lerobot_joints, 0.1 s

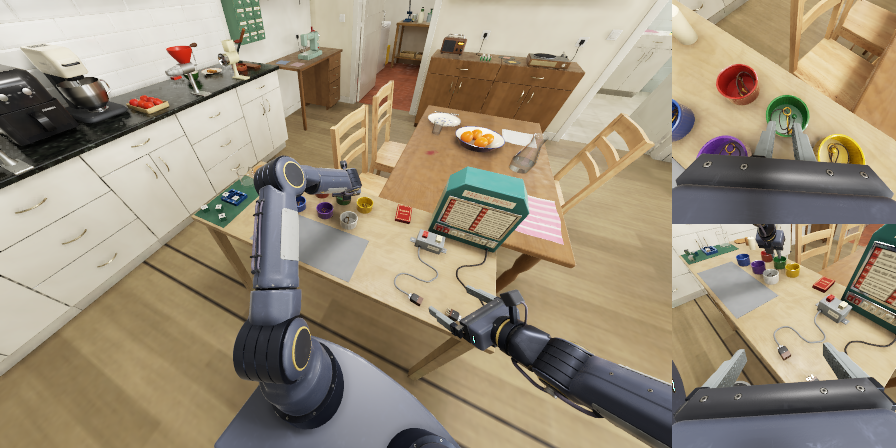R joints -4 15 -4 137 92 27 28, 394 -64 969, 43 68 -59, 87 -50 6, 110. L joints 26 54 19 69 96 -40 75, 679 448 869, 47 40 -79, 65 -76 0, 23. Torso joints 504. Camera 38 45 1516, 55 38 -74, 57 -82 0
{"right_j1.pos": -4.1, "right_j2.pos": 15.3, "right_j3.pos": -3.9, "right_j4.pos": 136.8, "right_j5.pos": 92.4, "right_j6.pos": 26.5, "right_j7.pos": 28.0, "right_grip.pos": 100, "left_j1.pos": 26.3, "left_j2.pos": 53.5, "left_j3.pos": 18.6, "left_j4.pos": 69.0, "left_j5.pos": 96.1, "left_j6.pos": -40.3, "left_j7.pos": 75.1, "left_grip.pos": 21, "t1.pos": 503.7}

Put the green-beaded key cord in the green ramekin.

{"right_j1.pos": -4.1, "right_j2.pos": 15.3, "right_j3.pos": -3.9, "right_j4.pos": 136.8, "right_j5.pos": 92.4, "right_j6.pos": 26.5, "right_j7.pos": 28.0, "right_grip.pos": 100, "left_j1.pos": 28.8, "left_j2.pos": 44.1, "left_j3.pos": 19.9, "left_j4.pos": 80.5, "left_j5.pos": 96.1, "left_j6.pos": -37.7, "left_j7.pos": 74.7, "left_grip.pos": 51, "t1.pos": 503.7}
